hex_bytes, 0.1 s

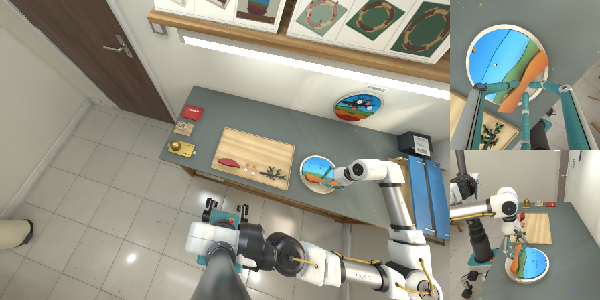R 529 883 154, 0 100 2, -20 1 -98, 21, tips 0 -20 199, 12 9 198, -12 9 198. Base. Camera 944, -1 93 36, 100 1 0

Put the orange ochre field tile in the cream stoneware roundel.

80280781D800800800F68800800800800800800800800800800800800
